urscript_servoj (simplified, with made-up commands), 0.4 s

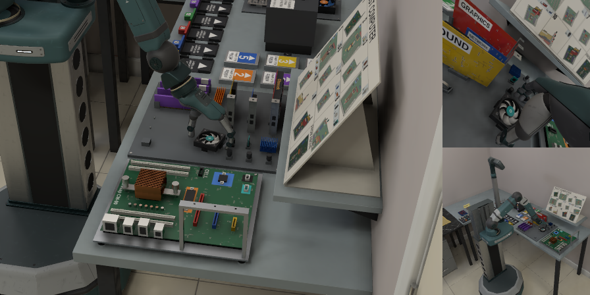R joints -76 49 105 -11 0, 191 569 24, 0 0 -100, 25 97 0, 81, tips 15 -1 124, 24 95 126, 6 95 125. Torso joints 624. Base. Camera 1558 795 1040, -79 -11 -60, -16 99 2
servoj([-1.3184, 0.8548, 1.8315, -0.1924, 0.0021])
rq_move(40)
set_thumb([0.015, -0.001, 0.124])
set_index([0.024, 0.095, 0.126])
set_middle([0.006, 0.095, 0.125])
set_torso([0.624])
set_base([0.000, 0.000, 0.0000])

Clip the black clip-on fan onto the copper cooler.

servoj([-1.3186, 0.8545, 1.8344, -0.1958, 0.0022])
rq_move(68)
set_thumb([0.015, 0.004, 0.124])
set_index([0.024, 0.091, 0.126])
set_middle([0.006, 0.090, 0.125])
set_base([0.000, 0.000, 0.0001])
